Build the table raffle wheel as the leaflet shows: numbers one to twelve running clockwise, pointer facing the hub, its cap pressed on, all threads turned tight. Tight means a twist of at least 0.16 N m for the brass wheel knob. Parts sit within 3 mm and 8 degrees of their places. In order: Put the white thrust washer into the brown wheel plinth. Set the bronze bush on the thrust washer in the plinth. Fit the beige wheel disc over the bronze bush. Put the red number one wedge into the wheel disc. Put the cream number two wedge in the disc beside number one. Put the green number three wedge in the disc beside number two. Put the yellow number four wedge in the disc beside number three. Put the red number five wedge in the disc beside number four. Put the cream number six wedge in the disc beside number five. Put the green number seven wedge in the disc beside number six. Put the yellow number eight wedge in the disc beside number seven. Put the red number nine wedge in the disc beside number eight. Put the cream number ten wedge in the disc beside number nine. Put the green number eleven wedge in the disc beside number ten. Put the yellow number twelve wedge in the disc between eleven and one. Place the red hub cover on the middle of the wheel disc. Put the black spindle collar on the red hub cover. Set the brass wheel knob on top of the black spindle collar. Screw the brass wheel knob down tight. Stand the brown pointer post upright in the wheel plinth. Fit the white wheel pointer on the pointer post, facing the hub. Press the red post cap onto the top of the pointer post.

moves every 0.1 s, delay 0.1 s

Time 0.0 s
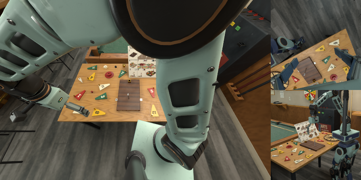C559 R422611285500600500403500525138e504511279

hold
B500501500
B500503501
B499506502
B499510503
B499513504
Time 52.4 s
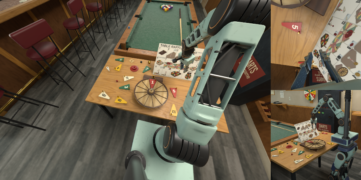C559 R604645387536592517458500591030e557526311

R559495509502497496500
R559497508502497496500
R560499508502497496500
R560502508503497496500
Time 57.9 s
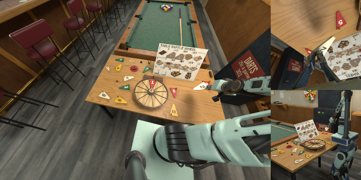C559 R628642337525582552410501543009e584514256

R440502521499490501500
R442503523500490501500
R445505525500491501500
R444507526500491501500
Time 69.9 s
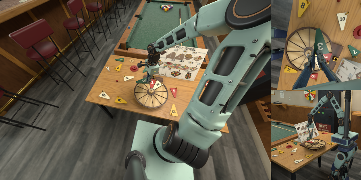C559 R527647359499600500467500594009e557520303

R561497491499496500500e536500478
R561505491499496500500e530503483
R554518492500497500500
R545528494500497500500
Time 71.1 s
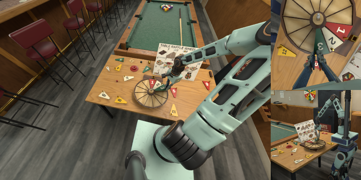C559 R565665353499600499459501591009e582529298

hold
R500503502
R500505504501500500500
R500506503
R500507500
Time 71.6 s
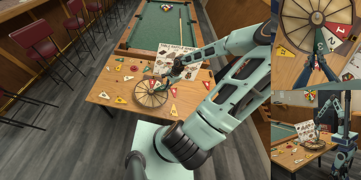C559 R565667354499600499459500591009e582530299

R500506500
R500505500
R500504500
R500503500
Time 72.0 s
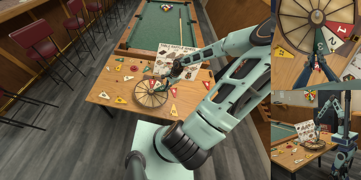C559 R565669354499600500459500591009e583531301

hold
hold
hold
R500500500500500500517
hold
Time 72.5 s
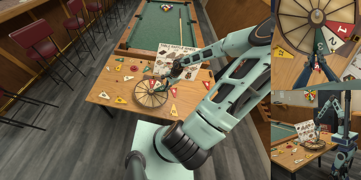C559 R565670354499600500459500591009e583532301

hold
hold
hold
hold
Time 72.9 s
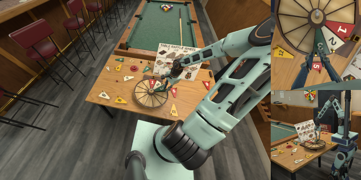C559 R565670354499600500459500591026e583532301

R500490500
R500479500e496487488
R500471500e494483483
R500468500e495483481
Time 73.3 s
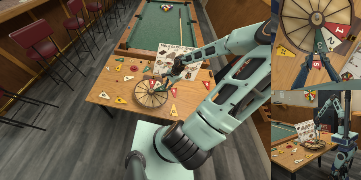C559 R565664354499600500459500591026e582529299

R500471500e496486483
R500477500e497489487
R500488500
hold
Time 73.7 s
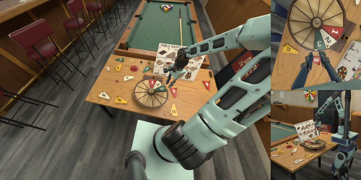C559 R565652354499600500459499591026e579523291

hold
hold
hold
B500502500
B500506500
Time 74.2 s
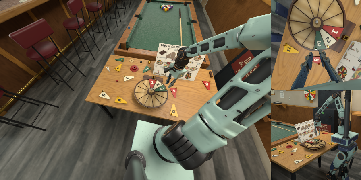C559 R565652354499600500459500591026e579522291

B500511500
B500515500
B501519500
B501522500
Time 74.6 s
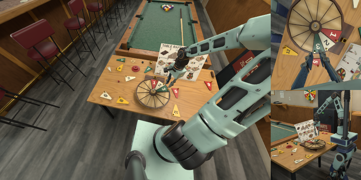C559 R565652354499600500459500591026e580522291

B501525500
B501528500
B501531501
B501534501
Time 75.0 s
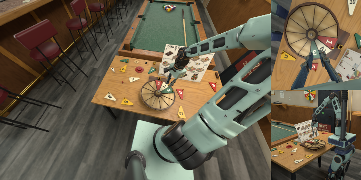C559 R565652354499600500459500591026e581522291

B501535500
B501537500
B501537500
B501537500
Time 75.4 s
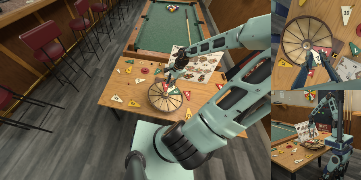C559 R565652354499600500459500591026e581522291

B501537500
B501535501
B501535501
B500534500
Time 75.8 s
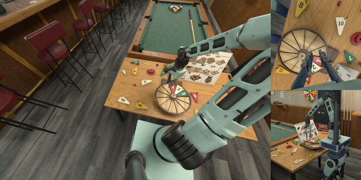C559 R565652354499600500459500591026e581522291

B500531500
B501528500
B501525500
B501522500
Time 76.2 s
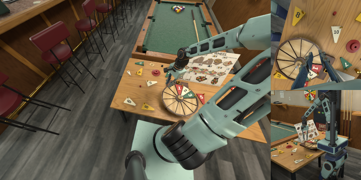C559 R565652354499600500459500591026e581522291

B500518500
B500514500
B500510500
B501506500
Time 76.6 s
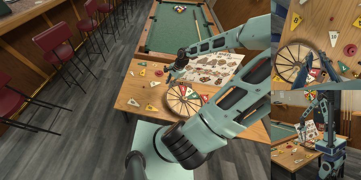C559 R565652354499600500459500591026e580522291

hold
hold
hold
hold
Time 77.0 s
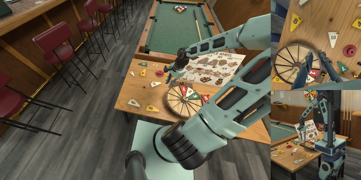C559 R565652354499600500459500591026e579522291

R493497507500509500504
R486496515500518500500
R474500528500523499500
R465506537500526499500
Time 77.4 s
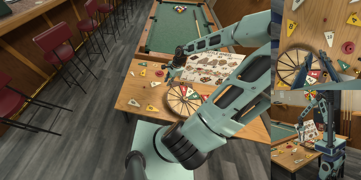C559 R561651358499600500476500597030e577522294

R460510542500527499500
R458513544500527499500e478524540
R458514545501527500500e478528539
R458515545501526500500e474529537
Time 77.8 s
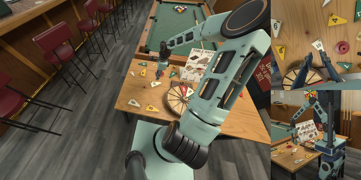C559 R543656377499600499517501599030e568531311

R458516545501526499500e474534536
R458517545501526499500
R460518544501526499500e471540530
R462519541502526499500e471542527
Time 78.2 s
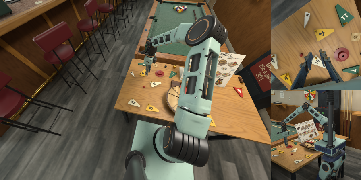C559 R524663397500600499554501584030e556546327

R468518534502524500500e471537520
R475516527502522500500e476533515
R486513516502516500500e487522509
R494511508501510500500e495514504
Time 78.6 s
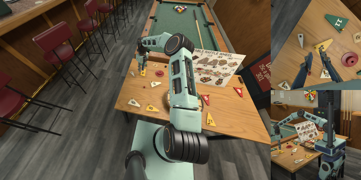C559 R512670411500600499580501560030e544564337

R499506503e500506501
R500502501501501500500
R501500500
hold
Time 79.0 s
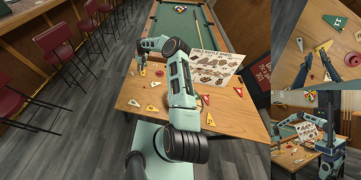C559 R511673412500600500584500555030e542568338

hold
R500507500
R500515499
R500519499
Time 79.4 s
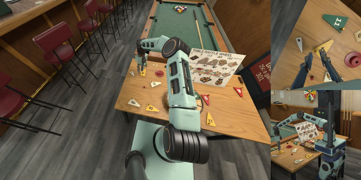C559 R511675412500600500583500555030e542568339

R500518499
R500514499
R500510500
hold
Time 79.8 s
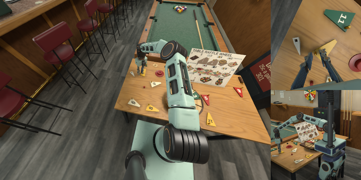C559 R511682412500600500583500555030e542573339

hold
R500500500500500500470
hold
hold
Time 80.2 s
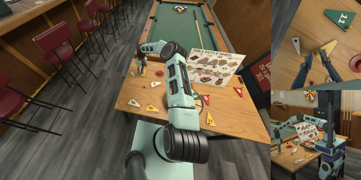C559 R511682412500600500583500555027e542573340

hold
hold
hold
hold
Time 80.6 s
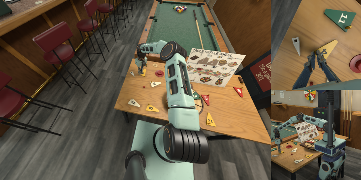C559 R511682412500600500583500555009e542573340

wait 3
R501487499500497500500
R504474497500494500500
R513464490500489500500
R523461482500485500500
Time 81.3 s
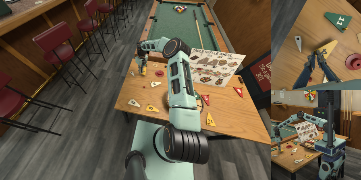C559 R512675411500600500580500561009e543569339

R533462475500482501500
R540466469499481501500
R544472466498481500500
R546476465498482500500e534468469
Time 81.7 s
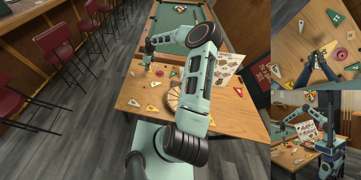C559 R527659399500600502560499580009e558551329

R546480464499482500500
R548482463499482500500
R548485463499483500500
R548487463499483500500
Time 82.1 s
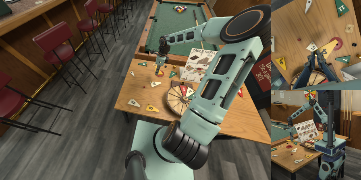C559 R547651383500600502536498593009e573537314

R548488462499483500500
R549489462499483501500
R548492463499483501500
R549494462499482500500
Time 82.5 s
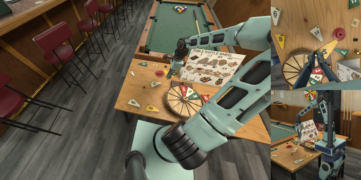C559 R569646366499600502511498599009e585529295

R549495462499483500500
R548497463499483500500
R548499463499483500500
R548500462500483500500e514500462
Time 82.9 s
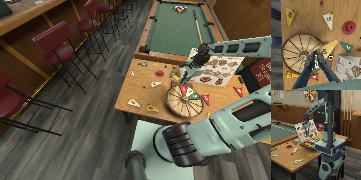C559 R590644349499600501484499599009e595527276

R548502462500482500500
R548505463500481500500
R548510463500480500500
R547513464500480499500
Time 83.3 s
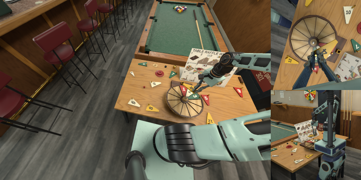C559 R612646332498600501457498590009e601529259

R543519467500480499500
R537526471499480500500
R524531481499484500500
R511532491500488499500
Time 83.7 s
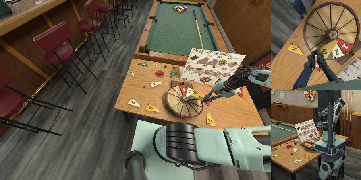C559 R629655318498600500432498574009e609538246

R503526497
R500516500500498499500
R500508501
hold
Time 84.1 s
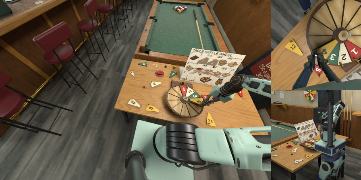C559 R631665317498600500426499568009e614545246

hold
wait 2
R501502501
R502505502499501500500
R501507501
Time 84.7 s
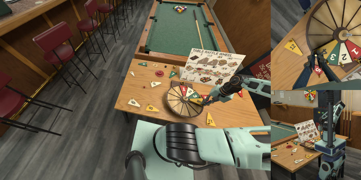C559 R631666317499600500427499568009e614546247

R500507501
R500506500
R500505500
R500504500
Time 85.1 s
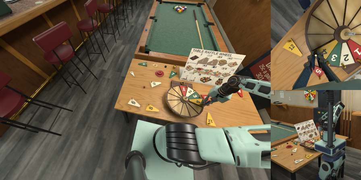C559 R631669317499600499427500568009e615548248

R500503500
hold
hold
hold
R499500500500500500517
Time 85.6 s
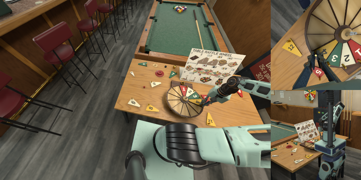C559 R631670317499600499427499568009e616549249

hold
hold
hold
hold
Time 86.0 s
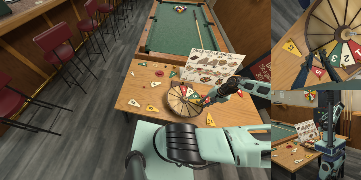C559 R631670317499600499427499568026e616548249

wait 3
R500492500
R500485500
R500485499
R500489500
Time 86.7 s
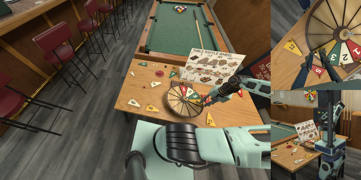C559 R631667317499600499427499568026e614546248

hold
R500499500
hold
hold
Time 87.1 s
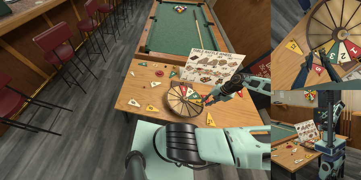C559 R631664317499600499427500568026e614545247

Re499498503
Re493488512
Re486479522
Re483477525
Re483479526
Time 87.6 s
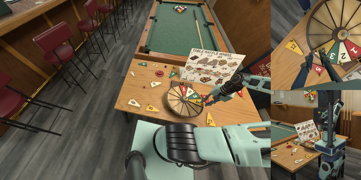C559 R631664317498600499427499568026e610540252

Re483482526
Re483485525
Re483487524
Re484489524
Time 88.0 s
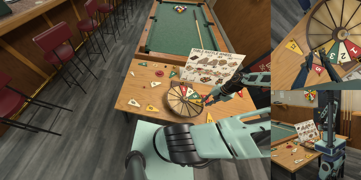C559 R631664317498600499427499568026e603532263

Re487492520
R501500500
hold
R500500499
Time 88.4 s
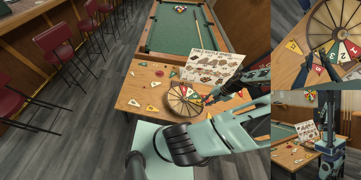C559 R631664317499600500427499568026e598528271

hold
hold
R501500500
R504500500500500499500
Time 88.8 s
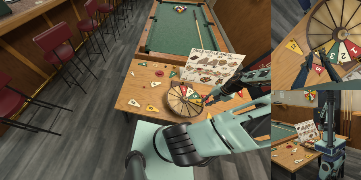C559 R631664317499600499427499568026e598528271

R509501499500500497500
R516502498500500495500
R523503498500500493500
R529502499500499491500
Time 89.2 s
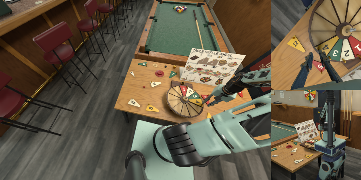C559 R637664317504600499427504568026e598529271

R534501500501499489500e501503504
R539501501501499487500e502504504
R543500501502498486500e502504505
R545497504503497485500e502504506
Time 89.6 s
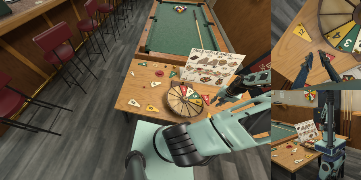C559 R653665317521598501428515567026e599530273

R545495506503496485500e501504507
R545494509504494485500e501505508
R544492512505492485500e501505509
R539491514505491487500e501505510
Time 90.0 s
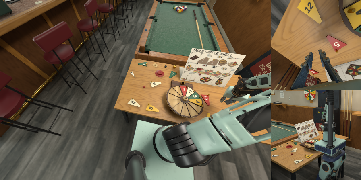C559 R672663319541591508427528563026e601533275

R534492516505489489500e501506511
R527494517505487491500e500506512
R520496517504486493500e500506512
R513499516502485496500e501507513
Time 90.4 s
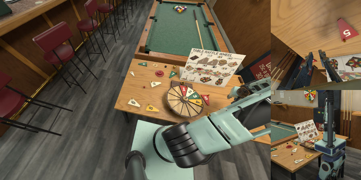C559 R686660326552583523422535552026e602536279

R507503513500485500500e502508510
R501506509499485502500e503508506
R493510506498486505500e503508506
R486512510497488508500e503509508
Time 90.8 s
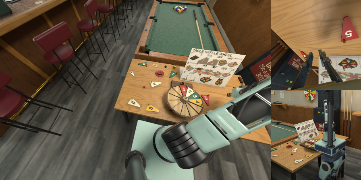C559 R688662331544583534412534532026e602539284

R480510518498490511500e502509509
R474510523498492514500e502510510
R470508526497495515500e502511510
R470506525496498515500e501511510
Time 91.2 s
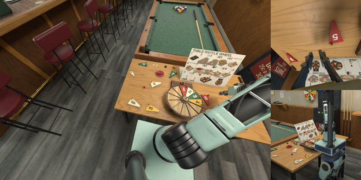C559 R678667339523591536403517518026e603543288

R474504519494501514500e501510509
R477503513492503512500e501510509
R482503506491504509500e501509508
R487501502491504507500e501508507
